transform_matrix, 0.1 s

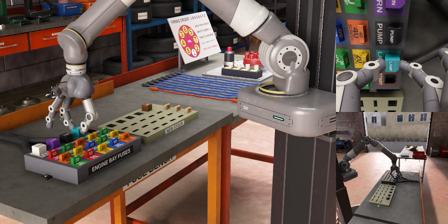R 497 -442 51, 2 -4 -100, 38 -93 4, 21, tips 0 -23 174, 30 95 176, 0 22 177, -30 95 176. Base. Camera 1146 989 563, -55 -79 -29, -82 58 -2
matrix: 0.927 0.375 0.019 0.497 0.376 -0.926 -0.040 -0.442 0.003 0.044 -0.999 0.051; gripper: 0.021; thumb: 0.000 -0.023 0.174; index: 0.030 0.095 0.176; middle: 0.000 0.022 0.177; ring: -0.030 0.095 0.176
base: 0.000 0.000 0.000

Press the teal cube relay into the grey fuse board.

matrix: 0.926 0.376 0.013 0.496 0.377 -0.926 -0.032 -0.439 0.000 0.034 -0.999 0.036; gripper: 0.006; thumb: 0.000 0.011 0.157; index: 0.030 0.096 0.175; middle: 0.000 -0.032 0.144; ring: -0.030 0.096 0.176
